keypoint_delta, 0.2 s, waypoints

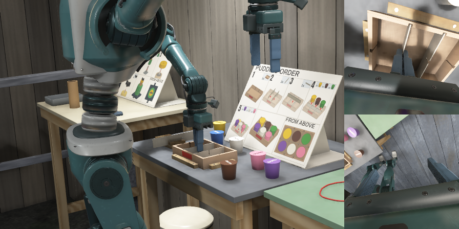R 201 192 1303, 0 100 0, 21 0 -98, 110. L 57 534 1819, 0 100 0, 50 0 -87, 1. Base. Camera 1367, -1 22 97, 100 6 0

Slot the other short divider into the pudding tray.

R500500500 L500502500498499504502499496 B500500500
